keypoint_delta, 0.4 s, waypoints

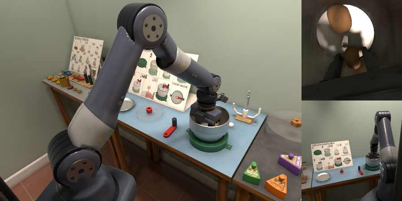R 157 552 606, -5 100 -5, 66 0 -75, 44. Base. Camera 1390, -6 53 85, 99 11 0

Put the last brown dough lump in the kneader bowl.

R500489501499499499499499499 B500500500
